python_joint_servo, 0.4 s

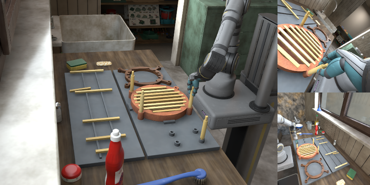R joints -46 -4 4 131 -22 84 149, 251 113 126, -1 0 -100, -1 -100 0, 9, tips 13 28 104, 21 50 105, 5 50 105. Torso joints 538. Base. Camera 793 1138 779, -25 -82 -51, -97 25 6
arm.servo_j([-0.799, -0.078, 0.077, 2.287, -0.384, 1.471, 2.599])
arm.gripper.move(0.009)
arm.move_thumb(0.013, 0.028, 0.104)
arm.move_index(0.021, 0.050, 0.105)
arm.move_middle(0.005, 0.050, 0.105)
torso.move(0.538)
base.move(0.000, 0.000, 0.000)

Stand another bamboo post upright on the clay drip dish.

arm.gripper.move(0.013)
arm.move_thumb(0.013, 0.026, 0.105)
arm.move_index(0.021, 0.051, 0.105)
arm.move_middle(0.005, 0.051, 0.105)
